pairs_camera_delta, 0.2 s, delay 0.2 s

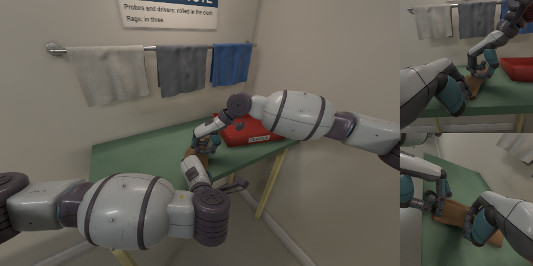R 22 85 630, 0 85 53, -99 -9 14, 0, tips 24 51 133, 28 66 136, 9 54 86. L 2 141 560, 17 29 94, 63 70 -33, 0, tips 30 -54 100, 29 -51 150, 8 -54 93. Base. Head -17 33. Camera 437, 0 -84 -54

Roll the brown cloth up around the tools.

R: position x=+0 y=-1 z=+1 rotation rx=+0.7 ry=+0.1 rz=-0.1 grip=+1 thumb thumb_x=+1 thumb_y=+3 thumb_z=-1 index index_x=+0 index_y=-3 index_z=-2 middle middle_x=+0 middle_y=+0 middle_z=+0 | L: position x=+0 y=+4 z=+3 rotation rx=-0.3 ry=+0.0 rz=+0.3 thumb thumb_x=+1 thumb_y=+0 thumb_z=+0 index index_x=+0 index_y=+8 index_z=-5 middle middle_x=+0 middle_y=+0 middle_z=+0 | base forward=+0 left=+0 turn_left=+0.0
